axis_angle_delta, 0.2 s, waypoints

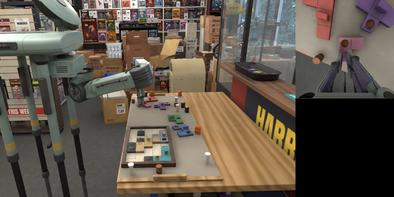R 516 219 47, 0 0 -100, 47 -88 0, 11. Base. Camera 565 -1132 550, 0 94 -34, 100 -1 -2

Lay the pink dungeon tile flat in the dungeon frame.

position: 0.4 -1.5 2.5; rotation: 0.00 0.00 1.00 2.0; gripper: 0.0
base: 0.0 0.0 0.0
